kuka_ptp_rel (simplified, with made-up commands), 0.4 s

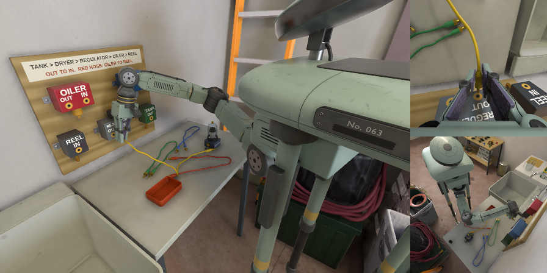R joints 16 101 -71 86 103 -93 57, 708 319 177, 4 28 -96, -31 92 26, 13. Torso joints 608. Base. Camera -76 476 577, 70 -52 -49, -60 -80 -1

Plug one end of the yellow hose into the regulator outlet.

PTP_REL {A1 -0.65, A2 0.20, A3 -0.05, A4 -1.99, A5 0.10, A6 -0.90, A7 -2.25}
GRIP(0.3)
